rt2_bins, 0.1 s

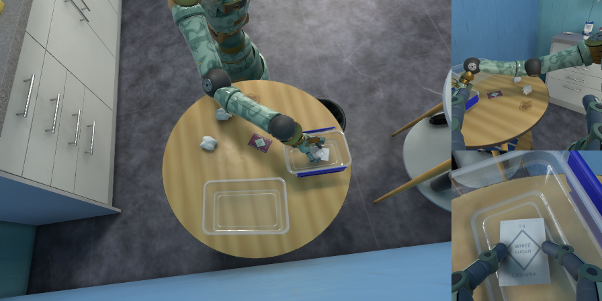R 621 -174 37, 52 37 -77, 59 -81 0, 26, tips 0 -20 97, 0 16 97. L 379 134 309, -15 -98 -12, -99 15 -1, 83, tips 0 50 96, 0 -49 97. Camera 738 -477 800, -38 13 -92, 65 75 -16

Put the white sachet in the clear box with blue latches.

0 129 128 123 128 128 128 220 128 128 128 128 128 128 128 128 128 128 128 128 0 128 128 128 128 128 128
